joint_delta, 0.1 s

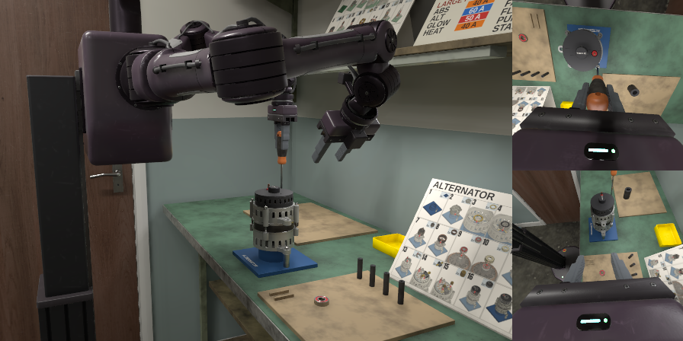R joints 93 81 -83 105 -77 43 33, 431 -270 366, 0 71 -71, 100 0 0, 50. L joints 123 23 -118 93 -75 29 155, 513 111 346, 0 0 -100, 2 100 0, 32. Torso joints 888. Base. Camera -87 -1055 494, 40 90 -17, 91 -40 0

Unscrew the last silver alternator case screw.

R500500500500499500500500 L503499499501499503486492 B500500500
